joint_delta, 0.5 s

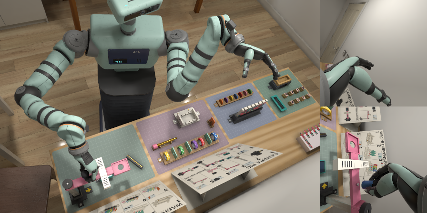R joints 79 54 -42 90 88 -90 20, 638 -191 275, 30 -31 -90, 69 72 -2, 15, tips 12 26 105, 17 54 105, 3 54 105. L joints 105 8 33 110 -6 -122 99, 492 348 659, 99 -6 -13, -6 -100 -3, 81, tips 13 10 103, 18 -89 104, 3 -89 105. Torso joints 225. Base. Camera 854 -73 1172, -46 19 -87, 13 98 14

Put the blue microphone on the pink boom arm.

R491498500503487510495485t502516495i500489496m500494498
